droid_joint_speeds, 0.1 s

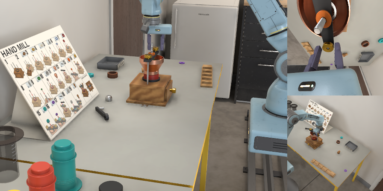R joints 10 28 5 94 -22 68 56, 578 -59 946, 0 0 -100, 98 19 0, 37. Torso joints 427. Base. Camera 230 1432 1312, 23 -91 -35, -97 -25 2

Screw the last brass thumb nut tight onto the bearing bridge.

[0.27, -0.01, 0.45, 0.10, -0.22, -0.06, -1.81, 0.49, 0.000, 0.000, 0.000, 0.00]
